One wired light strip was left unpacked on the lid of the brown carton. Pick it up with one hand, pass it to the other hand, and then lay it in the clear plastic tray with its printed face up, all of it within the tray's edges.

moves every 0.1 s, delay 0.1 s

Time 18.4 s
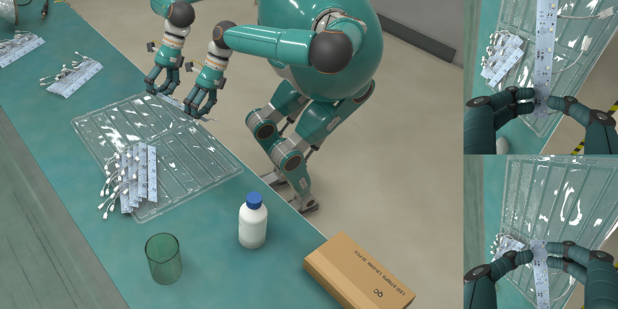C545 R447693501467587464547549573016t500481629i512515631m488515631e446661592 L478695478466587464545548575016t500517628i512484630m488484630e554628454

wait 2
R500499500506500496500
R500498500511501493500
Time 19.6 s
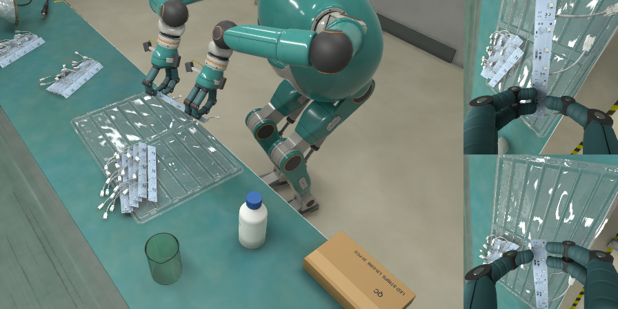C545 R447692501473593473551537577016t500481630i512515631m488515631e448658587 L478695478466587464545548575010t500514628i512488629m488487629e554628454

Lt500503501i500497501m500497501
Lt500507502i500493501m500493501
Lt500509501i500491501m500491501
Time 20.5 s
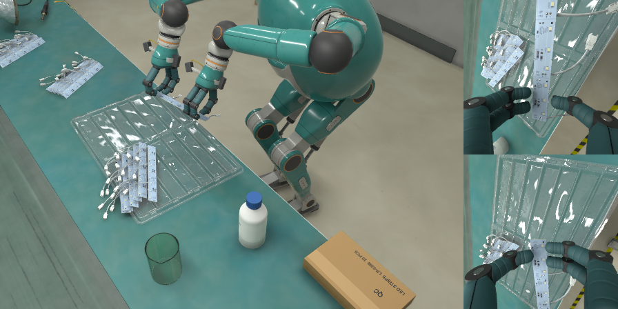C545 R447692501473593473551537577016t500481630i512514631m488515631e448658587 L478695478466587464545548575027t500523629i512479631m488478630e554628454

R488504509501502497500 L509487501t500505500i500494500
R485504511502505495500 L513484499
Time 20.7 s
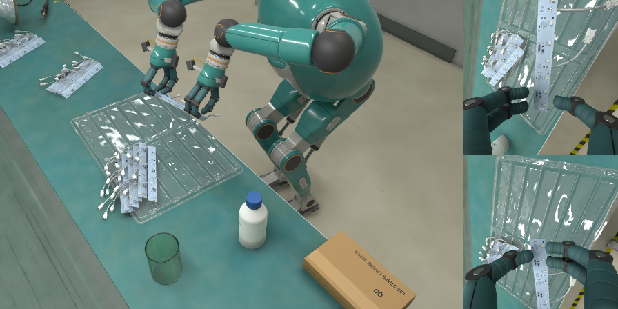C545 R446693503474593474552536577016t500481630i512514631m488515631e448658588 L479693479466587465545548575036t500527629i512475631m488474630e555628454

R483505514504507493500 L516485497
R480506517506508490500 L517487492
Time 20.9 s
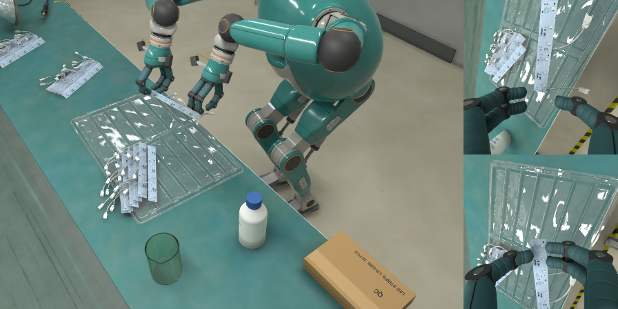C545 R443694505476594476556534576016t500481630i512514631m488515631e447659590 L481690479466587465545548575038t500528629i512473631m488473630e558627454

R477508520507510489500t500504497i500498499 L518489489
R476510520507510490500 L517491487
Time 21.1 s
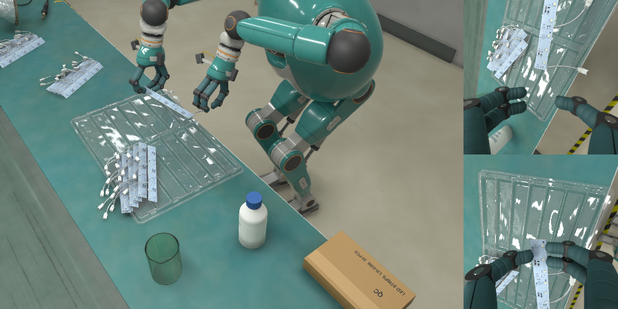C545 R439695509482597482562526574016t500481630i512514631m488515631e446659591 L485687477466587465545548575039t500529629i512472631m488473630e563627452

R478512519508510490500 L516494486
R480514518508510490500 L514496487
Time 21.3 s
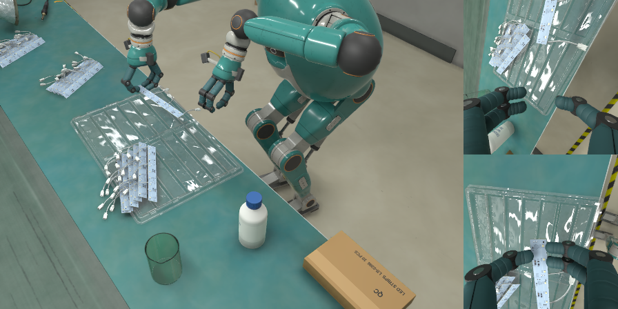C545 R432698515490599490571515569016t500481630i512514631m488515631e446660592 L490685474466587465545548575039t500529629i512472631m488473630e569627451

R483515515507510492500 L512498489
R487515511506508494500 L508499491
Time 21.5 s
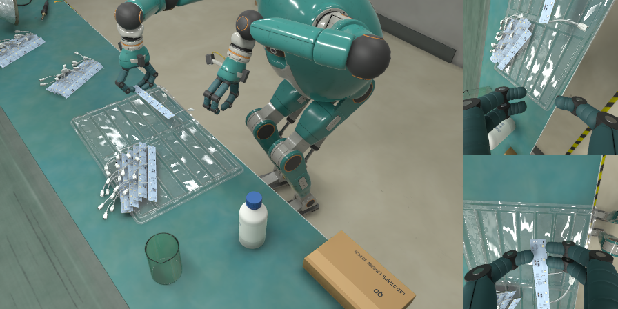C545 R428701519497600496577505563016t500481629i512514631m488515631e446660592 L493684471466587465545548575039t500529629i512472631m488473630e573629450

R492514506505506495500 L505499494
R496514504
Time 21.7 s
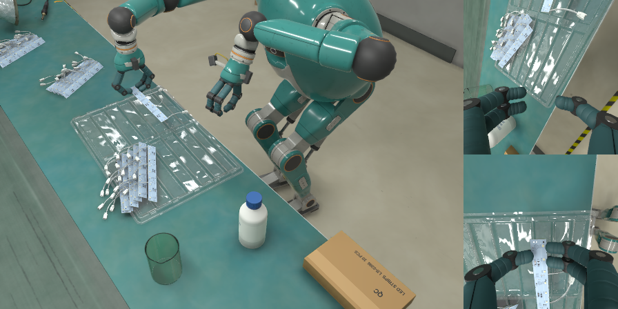C545 R426705521501600500581499559016t500481629i512514631m488515631e446661591 L495684469466587465545548575039t500529629i512472631m488473630e576629450

R498512502501501500500
R499506501 L500500500
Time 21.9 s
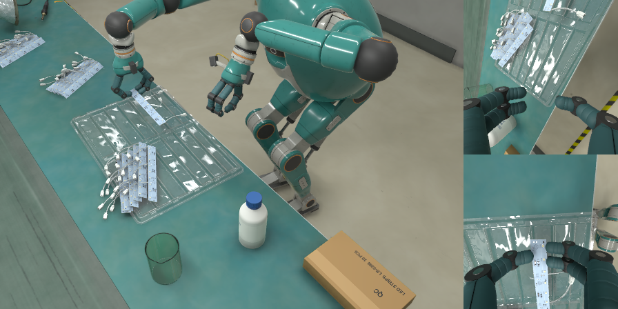C545 R426708522503600502582497558016t500481629i512514631m488515631e447662590 L495684469466587465545548575039t500529629i512472631m488473630e577630449

hold
hold
